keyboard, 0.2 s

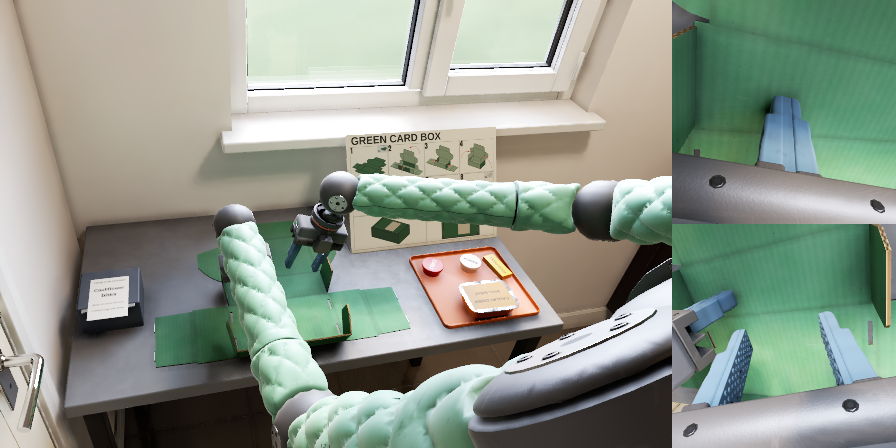R -1 831 901, -32 95 -2, 92 32 25, 55. L -106 911 887, 18 98 9, 95 -20 25, 0. Base. Camera 926, 5 62 78, 100 -9 0

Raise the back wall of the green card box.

-
